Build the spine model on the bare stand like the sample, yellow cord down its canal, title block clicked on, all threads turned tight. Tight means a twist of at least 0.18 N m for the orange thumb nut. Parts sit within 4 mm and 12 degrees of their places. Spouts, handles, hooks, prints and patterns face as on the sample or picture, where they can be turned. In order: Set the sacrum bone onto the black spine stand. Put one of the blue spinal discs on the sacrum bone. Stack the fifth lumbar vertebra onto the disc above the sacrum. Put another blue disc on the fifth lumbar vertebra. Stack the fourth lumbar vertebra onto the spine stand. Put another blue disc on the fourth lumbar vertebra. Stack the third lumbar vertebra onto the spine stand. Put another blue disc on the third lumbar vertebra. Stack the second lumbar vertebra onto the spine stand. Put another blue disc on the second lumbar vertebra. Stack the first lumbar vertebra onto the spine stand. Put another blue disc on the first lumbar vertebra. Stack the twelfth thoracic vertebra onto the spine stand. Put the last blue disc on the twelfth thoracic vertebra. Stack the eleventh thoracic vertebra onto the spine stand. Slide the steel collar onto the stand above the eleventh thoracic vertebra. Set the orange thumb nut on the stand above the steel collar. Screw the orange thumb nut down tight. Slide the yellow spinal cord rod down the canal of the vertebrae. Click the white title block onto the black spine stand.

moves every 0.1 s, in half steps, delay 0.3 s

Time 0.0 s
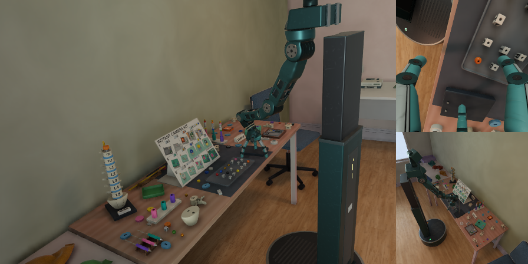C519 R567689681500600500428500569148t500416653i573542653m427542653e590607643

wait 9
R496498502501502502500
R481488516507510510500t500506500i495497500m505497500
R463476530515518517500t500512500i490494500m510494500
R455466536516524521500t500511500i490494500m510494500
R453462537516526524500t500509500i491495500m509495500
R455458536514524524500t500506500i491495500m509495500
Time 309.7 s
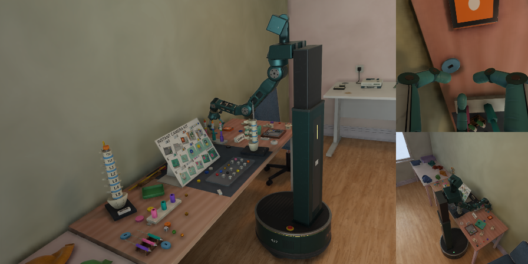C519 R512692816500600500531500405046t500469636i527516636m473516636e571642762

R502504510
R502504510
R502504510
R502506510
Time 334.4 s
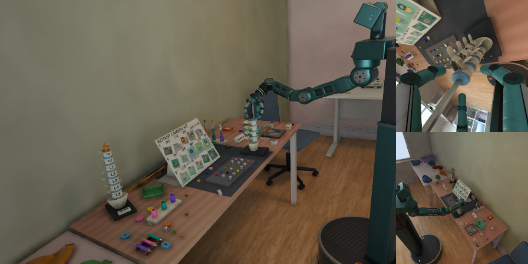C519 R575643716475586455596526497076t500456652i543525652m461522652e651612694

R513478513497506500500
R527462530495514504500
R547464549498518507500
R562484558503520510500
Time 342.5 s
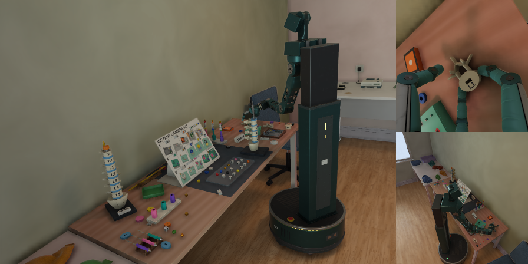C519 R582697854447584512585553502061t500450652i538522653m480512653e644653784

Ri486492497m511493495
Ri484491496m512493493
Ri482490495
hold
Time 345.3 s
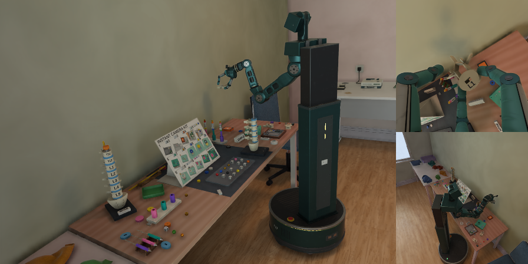C519 R536606823451583525585552495059t500450652i537522653m482510653e603630790

hold
hold
hold
hold
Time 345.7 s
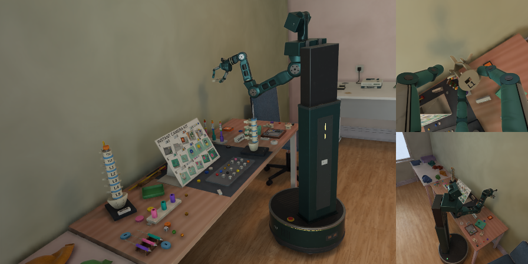C519 R529594817451583527585552494059t500450652i537522653m482510653e591617788

hold
B496500500
B489500499
B480500498
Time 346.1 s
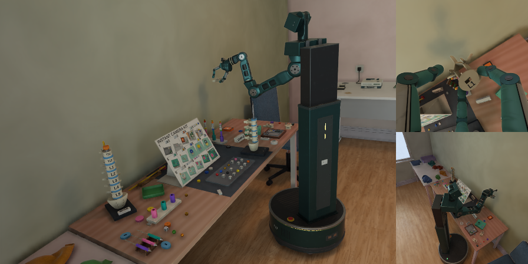C519 R530594818451583527585552494059t500450652i537522653m482510653e591617788

B472500497
B465500497
B458500496
B451500495
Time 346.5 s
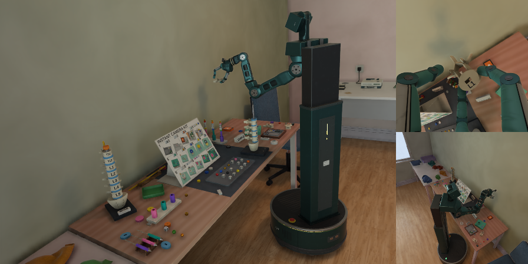C519 R532594814451583527585552493059t500450652i537522653m482510653e593618785

B445500494
B439500493
B435501493
B430501492
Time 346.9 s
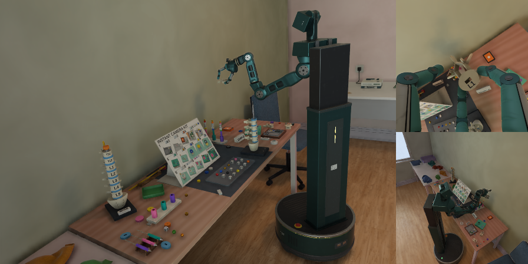C519 R539594798451583527585552493059t500450652i537522653m482510653e600618770

B428501494
B426500495
B425500494
B425501492
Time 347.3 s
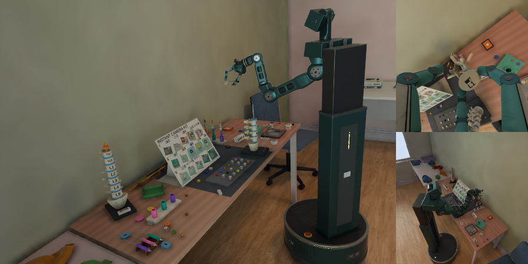C519 R551594775452583529585552491059t500450652i537522653m482510653e610618746

B426501491
B427501493
B430500495
B434500494
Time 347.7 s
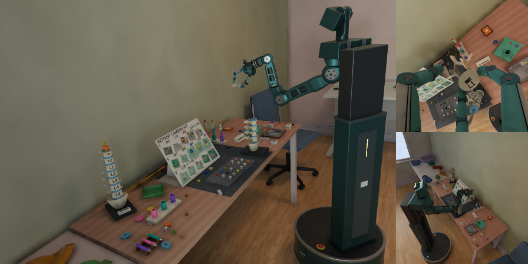C519 R563594748453583530584552489059t500450652i537522653m482510653e621618719

B437500494
B442500493
B448500494
B455500495
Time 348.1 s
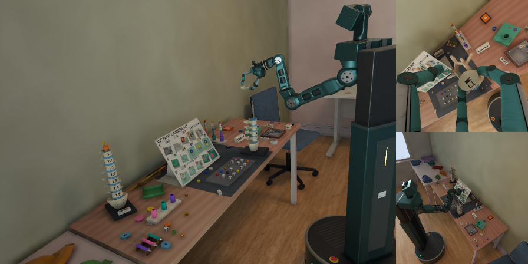C519 R573594722453583531584552488059t500450652i537522653m482510653e632618692

B462500496
B470500497
B478500497
B485500498
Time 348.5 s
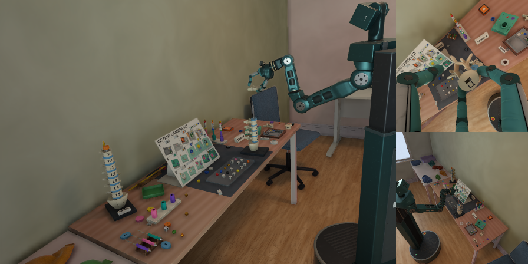C519 R581594704453583531584552486059t500450652i537522653m482510653e639618672

hold
hold
hold
hold
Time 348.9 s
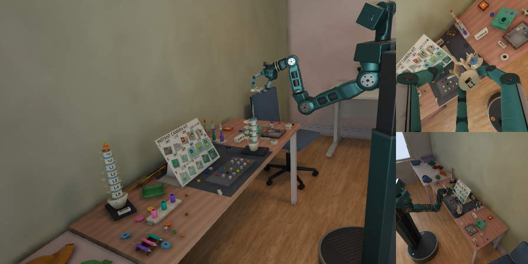C519 R584594697454583532584552486059t500450652i537522653m482510653e643618662

hold
hold
hold
hold
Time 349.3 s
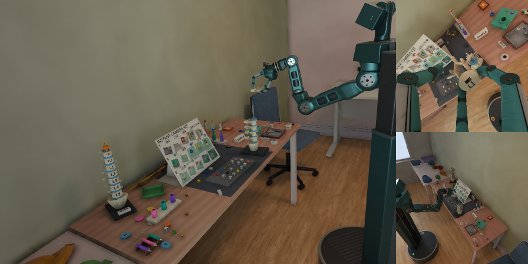C519 R584594698454583531584552486059t500450652i537522653m482510653e643618662

hold
R471512524497500501500
R443524548496502502500
R426534565494502501500
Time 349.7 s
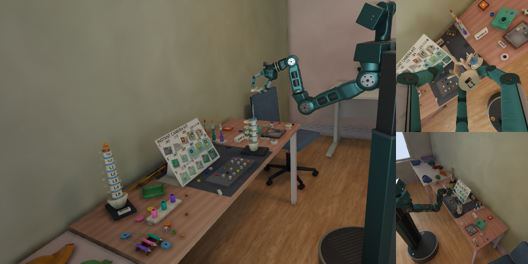C519 R584594697454583531584552486059t500450652i537522653m482510653e643618662

R422536567494502501500
R428534562495502504500
R442530552497502505500
R467518530
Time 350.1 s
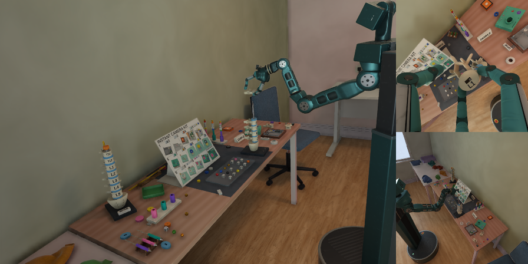C519 R572599707454584529584552483059t500450652i537522653m482510653e642615663

hold
hold
hold
R522502489500502500500
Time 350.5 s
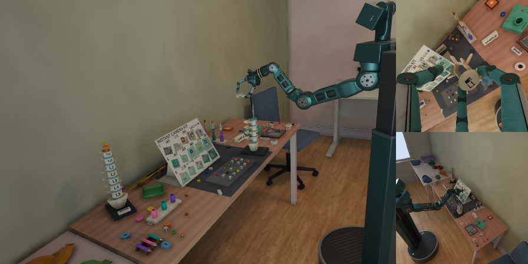C519 R562604716453584527583553481059t500450652i537522653m482510653e641610665

R542506478
R546510476
R534512482
R518514491
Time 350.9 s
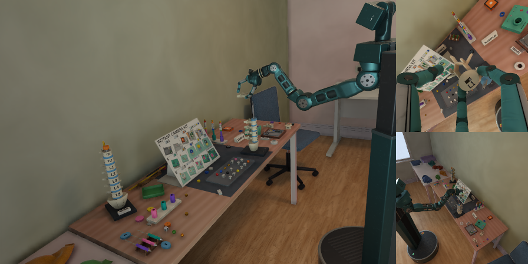C519 R565605714453584528583553481059t500450652i537522653m482510653e641612665

R505512496
R500510500498500499500
R500510500
R500510500
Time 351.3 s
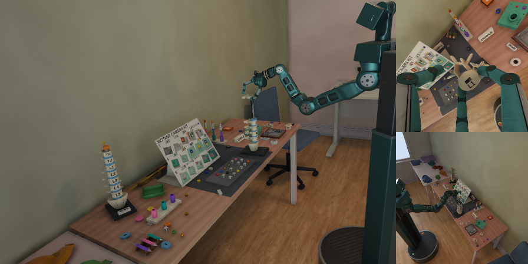C519 R571607711453584528582553481059t500450652i537522653m482510653e644619663

R500508500
R500506500
R500506500
hold
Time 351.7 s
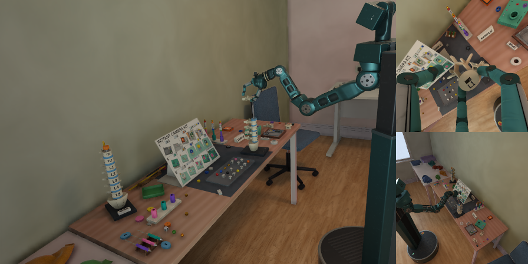C519 R571609711453584527583553480059t500450652i537522653m482510653e645620663

hold
hold
R501512498
R501522498501500503500
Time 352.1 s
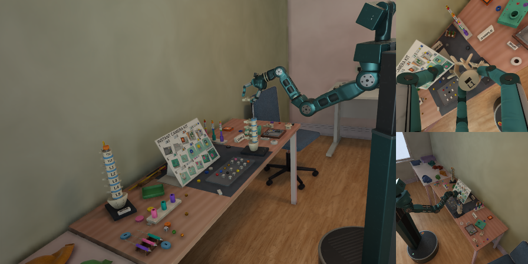C519 R571610711453584527583553480059t500450652i537522653m482510653e645620663

R500526500
R499518502
R500510500
R503504499
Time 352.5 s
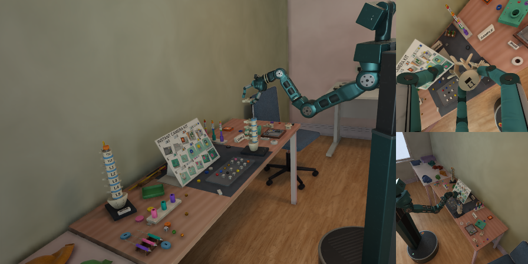C519 R571613711452583528582554480059t500450652i537522653m482510653e646622662

R500504500
R499504502
R500504500
R501504498
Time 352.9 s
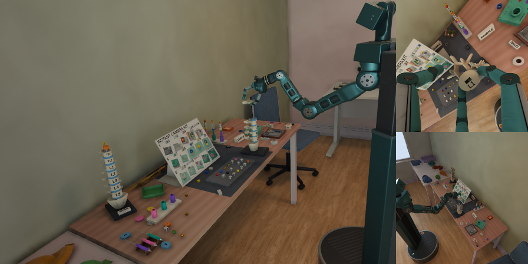C519 R571615711452583528582554480059t500450652i537521653m482510653e647624661

R501506498
R500506500
R500504500
hold
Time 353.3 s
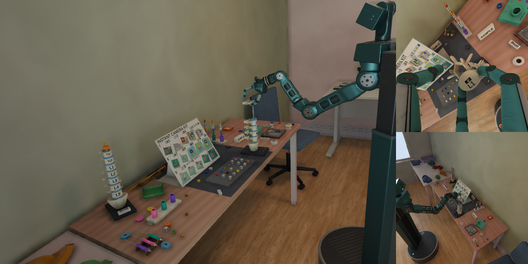C519 R571616711452583528582554480059t500450652i537521653m482510653e647625661

R500500500
hold
R500502500
R500514500
R500528500498500499500
R500544500
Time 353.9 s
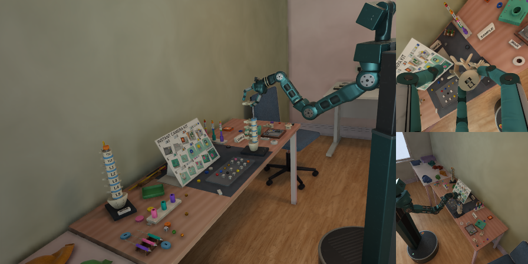C519 R571617711452583527582554480059t500450652i537521653m482510653e648625661

R500554500
R500562500
R500560500
R500550500
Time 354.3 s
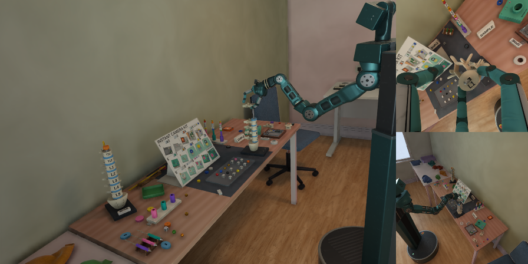C519 R571622711452584527582553480059t500450652i537521653m482510653e649628660

R500536500
R500526500
R500518500
hold
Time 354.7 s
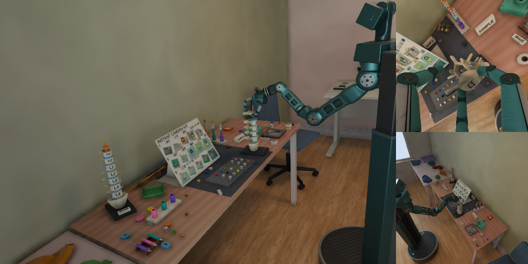C519 R571634711452584527582553480059t500450652i537521653m482510653e653634656

hold
hold
Ri498499500m501499500
Ri499500500m501500500
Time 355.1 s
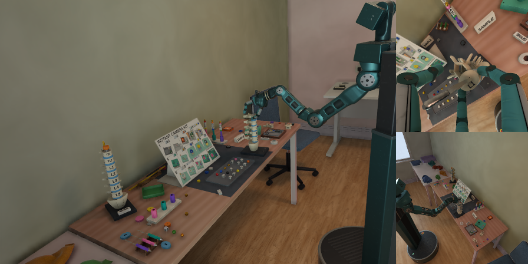C519 R571638711452584527582553480059t500450652i537521653m482510653e654636655

Ri501500500m500500499
R500498500t500498500m499500500
Rt500497500i501500500
Rt500496500i501501500m498501501
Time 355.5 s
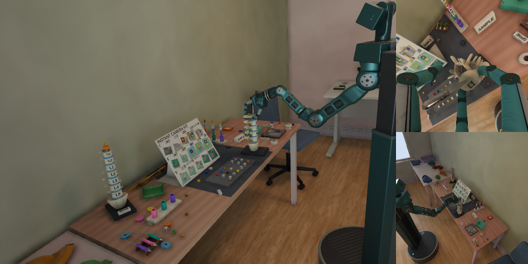C519 R571638711452584527582553480061t500450652i538522653m481511654e654636655

Rt500495500i507504500m488507502
Rt500497500m481511500
Rt500500501m480511499
Rt500501500m485509498
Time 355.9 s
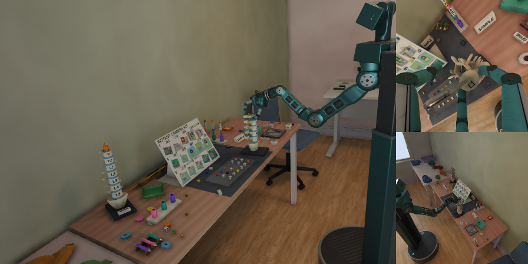C519 R571638711452584527582553480065t500448652i540523653m479512654e654636655

Ri501501499
Rm495503499
Rm497502499
hold
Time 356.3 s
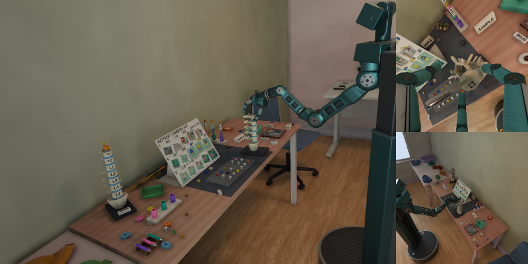C519 R571638711452584527582553480086t500446653i546526653m459523654e654636655

hold
R500498500
R500496500
R502492501
R502490501
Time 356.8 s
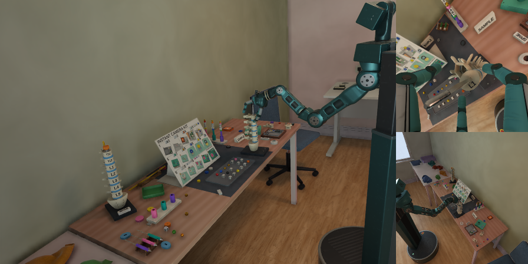C519 R571638711452584527582553480091t500446652i546527652m454527652e654636655

R500484500
R500476500
R500468500
R500466500
